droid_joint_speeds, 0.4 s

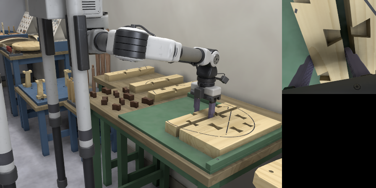R joints 105 97 -102 115 -88 77 9, 533 -336 47, 0 0 -100, 0 -100 0, 60. Torso joints 636. Base. Camera -272 -1023 485, 56 76 -33, 81 -59 0

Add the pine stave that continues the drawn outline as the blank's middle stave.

[-0.02, 0.07, -0.02, 0.10, -0.12, -0.01, 0.15, 0.34, 0.000, 0.000, 0.000, 0.000]
